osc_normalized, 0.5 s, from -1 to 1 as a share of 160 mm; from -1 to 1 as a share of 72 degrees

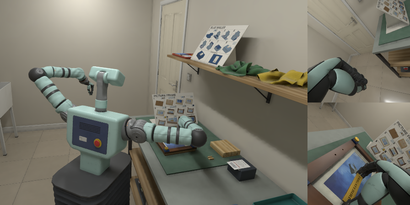R 440 -341 921, 0 -1 -100, 75 66 0, 65, tips 13 1 105, 20 79 105, 5 79 105. L 410 362 1154, 1 0 -100, -100 3 -1, 0, tips 12 -36 104, 20 -41 105, 6 -43 105. Base. Camera -826 -658 1635, 88 35 -33, 38 -92 5

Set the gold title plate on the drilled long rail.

[0.020, 0.650, -0.025, -0.005, 0.004, 0.012, -0.25, 0.000, 0.000, 0.000, 0.000, 0.000, 0.000, 0.000, 0.000, 0.000, 0.002, 0.002, -0.001, 0.000, 0.000, 0.000, 1.00, 0.000, 0.000, 0.000, 0.000, 0.000, 0.000, 0.000, 0.000, 0.000, 0.000, 0.000, 0.000]
